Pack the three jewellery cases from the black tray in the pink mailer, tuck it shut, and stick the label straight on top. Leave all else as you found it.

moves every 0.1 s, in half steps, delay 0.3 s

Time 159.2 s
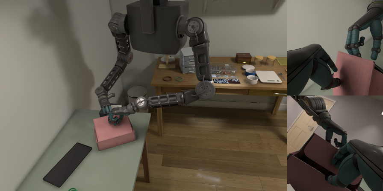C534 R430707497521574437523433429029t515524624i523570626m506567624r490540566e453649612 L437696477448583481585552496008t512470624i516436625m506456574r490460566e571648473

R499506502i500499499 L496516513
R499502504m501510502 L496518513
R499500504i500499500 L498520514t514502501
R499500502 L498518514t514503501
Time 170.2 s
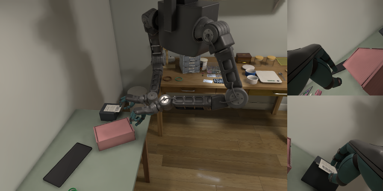C534 R448708528430570511431429511020t516530623i523564625m506565624r490541565e517657602 L471691467449584479585552501009t515470625i516436625m506456574r490460566e602645449

R480504505i500501500
R484504504
hold
hold
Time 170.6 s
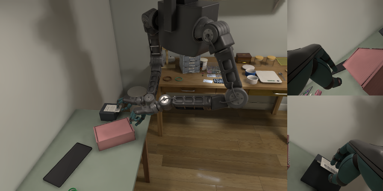C534 R443711529430570513431429512022t515528624i524566625m506566625r490540566e515658601 L471691467449584480585552501009t515470625i516436625m506456574r490460566e602645449

hold
Rt501506500i500495500m500495500
hold
Ri500495500m500495500
Rt500504500i500495500m500495500
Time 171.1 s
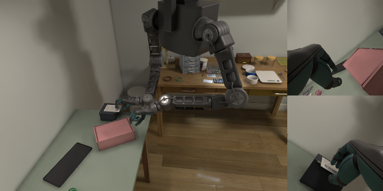C534 R440712530430570513431429512024t514527624i524566625m506566625r490541566e514658601 L471691467449584480585552501009t515470625i516436625m506456574r490460566e602645449

Rt500504500i500495500m500495500
Rt500504500i500495500m500495500
Rt500504500i500494500m500495500
Rt500505500i500494500m500495500
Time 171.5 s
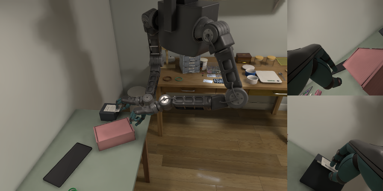C534 R440712530430570513431429512013t515533624i524561625m506561625r490541566e514658601 L471691467449584480585552501009t515470625i516436625m506456574r490460566e602645449

Rt500502499i499499499m500499499
Rt500507498i499498499m500497498r500500499
Rt501511496i498496498m500495497r500500497
Rt501511496i498494498m499493497
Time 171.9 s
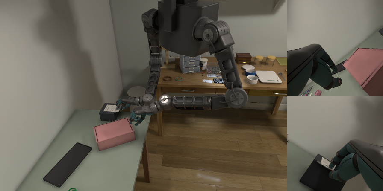C534 R440711530430570513431429512005t515536625i525555626m506556626r490541566e514658601 L471691467449584480585552501009t515470625i516436625m506456574r490460566e602645449

Rr500500497
Rt501507497i499493497r500500497
Rm500493496
Rr500500497
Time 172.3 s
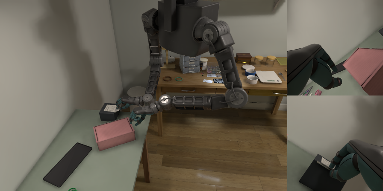C534 R440711530430570513431429512001t515540624i524555626m506556626r490541564e514658601 L471691467449584480585552501009t515470625i516436625m506456574r490460566e602645449

Rt501507498i499494498m500493497
Rr500501497
R500500500 L499502502
R498494501e492500506 L496504505
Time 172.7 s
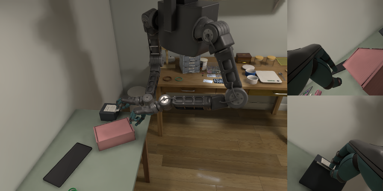C534 R440711530430570513431428512000t515540623i524554625m506556625r490541561e514658601 L471691467449584480585552501009t515470625i516436625m506456574r490460566e602645449

R493484502r500501498e480500513 L493506508
R489474501e472500517 L493508508
R489468503e478498517 L490510512500502500500
R489466503e490498514 L490510514
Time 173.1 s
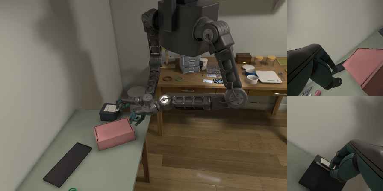C534 R440710530430570513431429512000t515540623i524554625m506554625r490542558e513658602 L471691467449584480585552501009t515470625i516436625m506456574r490460566e602645450

R489468503e495498511 L487512515
R486466504 L487514517
R486464504 L487512517500502500500
R487466502 L487512517
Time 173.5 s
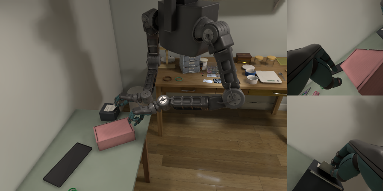C534 R437704530430570513431429512000t515541623i524553625m506553625r490542556e509658605 L469693470449584480585552500009t515470625i516436625m506456574r490460566e600647452

R491464502 L487514515
R495458503e511498505 L487512515
R499454502 L490510512
R504456499 L491508508
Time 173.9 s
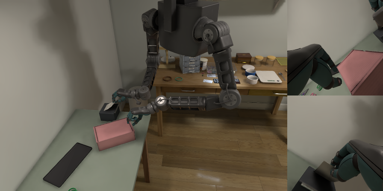C534 R435697531430570513431429512000t515541623i524553625m506553625r490542556e508657608 L466696474449584480585552499009t515470625i516436625m506456574r490460566e597650455

R504466499 L494508507500502500500
R504478499 L496504507
R504488499
L499500502
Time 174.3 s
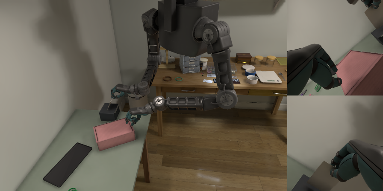C534 R434687531430571513430429512000t515541623i524553625m506553625r490542556e510657609 L463698476449584480585552499009t515470625i516436625m506456574r490460566e594651458

R500500500
hold
hold
R499500498
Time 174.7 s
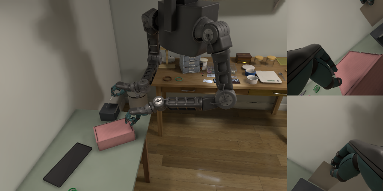C534 R435684531430571513431429512000t515541623i524553625m506553625r490542556e511656610 L463699477449584481585552499009t515470625i516436625m506456574r490460566e594652458

R496500493500496500500
R490500483500492500500
R484502475500488500500
R480502467500482500500e491502495
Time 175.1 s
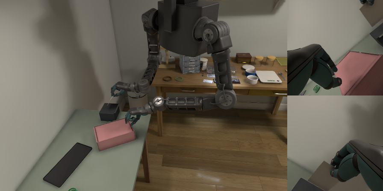C534 R435684531430570513431429512000t515541623i524553625m506553625r490542556e511657609 L463699477449584481585552499009t515470625i516436625m506456574r490460566e594652458

R478502460500478500500e491502495
R479502452500474500500e485502496
R474500445500470500500e478500496
R474500438500466500500e476500495
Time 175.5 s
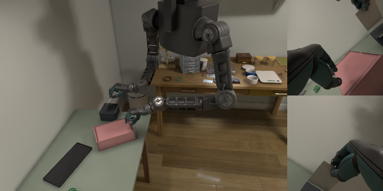C534 R432684526429570507430429506000t515541623i524553625m506553625r490542556e508657609 L463699477449584481585552499009t515470625i516436625m506456574r490460566e594652458

R476500433500462500500e474500495
R479500429498458499500e473500494
R482500426498456499500e471500494
R486500425500454500500e467500492
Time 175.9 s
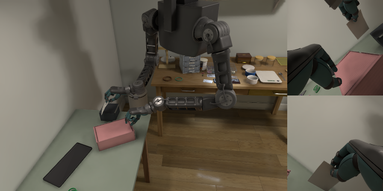C534 R426685513430571491430429490000t515541623i524553625m506553625r490542556e504657607 L463699477449584481585552499009t515470625i516436625m506456574r490460566e594652458

R490498426500450500500e460498493
R496500428500448500500i498495498r500501500e456494495
R502498428500444500500e443490496
R510496430500438500500
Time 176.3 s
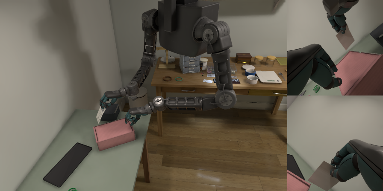C534 R422685496436571469437429468000t515541623i524553625m506553625r490542556e498657605 L463699477449584481585552499009t515470625i516436625m506456574r490460566e594652458

R512492443498442499500e393466509
R511494464498454499500e384452512
R511498476500462500500e400450508
R514498481501462498500e446472501
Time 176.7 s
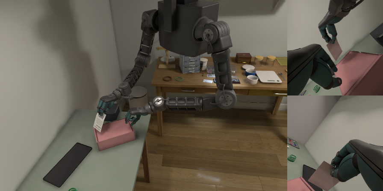C534 R423685479454571447455430445000t515541623i523553625m506553625r490543556e485655604 L463699477449584481585552499009t515470625i516436625m506456574r490460566e594652458

R515496486501464498500
R515496490501468498500
R514496496500470500500
R513494500500470500500
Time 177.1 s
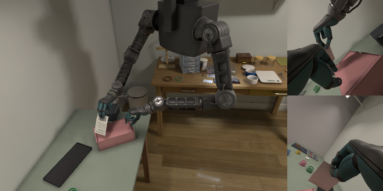C534 R426683473470570435472429436000t515541623i523553625m506553624r490543556e466647605 L463699477448584481585552499009t515470625i516436625m506456574r490460566e594652458

R516490503500468500500e504504485
R513490504500466500500e496500484
R514490508500466500500e489498486
R513488512500468500500e486494492
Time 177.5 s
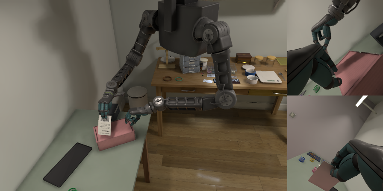C534 R430682471490571430490429430000t515541623i523553625m506553624r490543556e472650602 L463699477449584481585552499009t515470625i516436625m506456574r490460566e594652458

R512488516500470500500e483492493
R510490517500472500500t500505499e485492494
R508490517500476500500e485494494
R506490514500480500500e487494494
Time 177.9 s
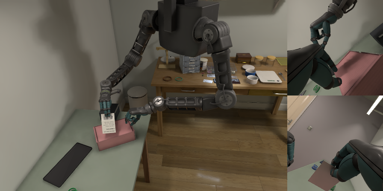C534 R434680472507571430507429430000t515541623i523553625m506553624r490543556e470650599 L463699477449584481585552499009t515470625i516436625m506456574r490460566e594652458

R504492514500484500500e490494497
R503494511500488500500e492496498
R502496507501492498500
R501498504
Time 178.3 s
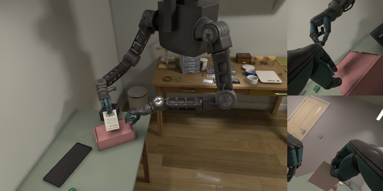C534 R436678476518571432519429432000t515541623i523553625m506553625r490543556e467649598 L463699477449584481585552499009t515470625i516436625m506456574r490460566e594652458

R501500502500498500500
hold
R501500498
hold
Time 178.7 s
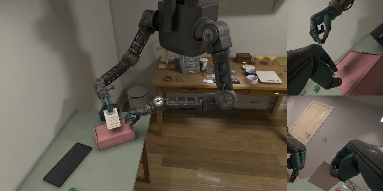C534 R437676478524571433524429434000t515541623i523553625m506553625r490543556e466648598 L463699477449584481585552499009t515470625i516436625m506456574r490460566e594652458

hold
R500506500
R498514499
R498522499501502498500
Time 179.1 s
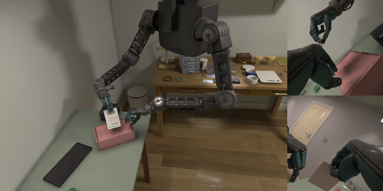C534 R437676478524571434524429434000t515541623i523553625m506553625r490543556e466648597 L463699477449584481585552499009t515470625i516436625m506456574r490460566e594652458

R499528498
R499534498
R497532497501502498500
R497532497
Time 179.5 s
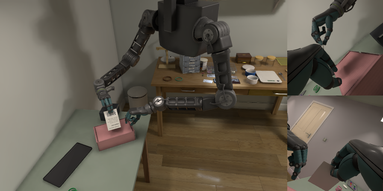C534 R437679478524571433524429434000t515541623i523553625m506553625r490543556e466648596 L463699477449584481585552499009t515470625i516436625m506456574r490460566e594652458

R498532499
R498526499
R498522501
R496522505499500498500
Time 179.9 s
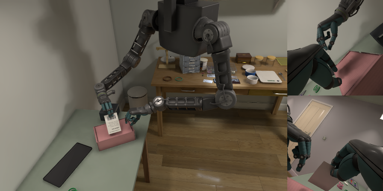C534 R436686477525571434522429433000t515541623i523553625m506553625r490543556e468650593 L463699477449584481585552499009t515470625i516436625m506456574r490460566e594652458

R497522512493500496500
R493522517490500497500
R492524521490500497500 L498500499
R492526521492500498500 L487500496
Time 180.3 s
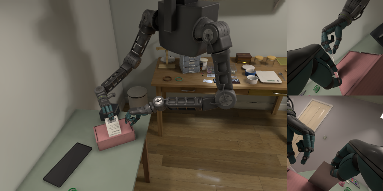C534 R436692478525570433521429433000t515541623i523553625m506553625r490543556e469650591 L463699477449584481585552499009t515470625i516436625m506456574r490460566e594652458

R494528519492500498500 L474502490
R493528517 L457502483
R494528513496500499500 L444500479
R493522508 L438500478
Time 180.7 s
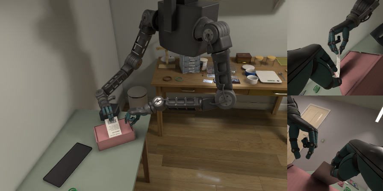C534 R435697482527565428520424438000t515541623i523553625m506553625r490543556e470651588 L462699477449584481585552499009t515470625i516436625m506456574r490460566e593652458

R496516507 L438502478e440496493
L441506481e441496495
L445510482e447498503
L461518491e461502512
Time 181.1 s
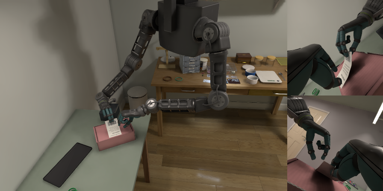C534 R433703485527562426519421441000t515541623i523553625m506553625r490543556e470651585 L450699473449584481585552499009t515470625i516436625m506456574r490460566e582652457

L478522496e476504518
L494524500e491506518
L501520502e499506516
L505518504e504506514
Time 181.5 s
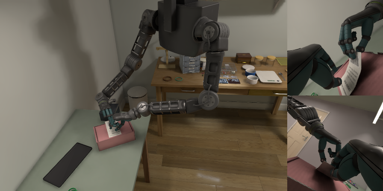C534 R433703485527562426519421441000t515541623i523553625m506553625r490543556e470651585 L440701470448584481585552498009t515470625i516436625m506456574r490460566e571652458

L507518504
L508516502
L506514502t501504501
L504512501t502507501
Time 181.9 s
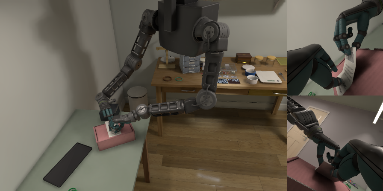C534 R433704485527562426519422441000t515541623i523553625m506553625r490543556e470651585 L438706470448584481585552498007t515468624i516436625m506456574r490460566e570653461

Lt502509502
Lt503511503
Lt503513503
Rt500504499i500496499 Lt504514504
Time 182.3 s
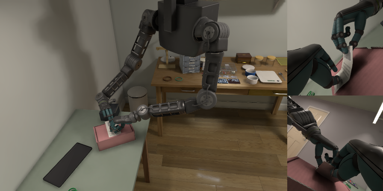C534 R433703485527562426519422441000t515541623i523553625m506553625r490543556e470651585 L439707470448583481585552498001t513463622i516436625m506456574r490460566e571654463

Rt500501500i500499500m500499500 Lt504515504
Rt500499500i500501500m500501500 Lt504516504
Rt500497500i500503500m500503500 Lt504517503
Rt500495500i500506500m500505500 Lt504517503
